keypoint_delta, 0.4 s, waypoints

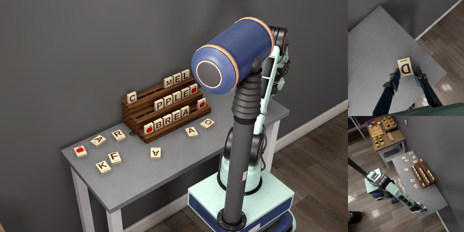R 403 1204 1627, -8 94 34, 98 2 18, 39. Base. Camera 1245, 0 62 78, 100 0 0

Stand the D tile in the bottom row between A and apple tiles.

R493469504455478491431512450 B500500500
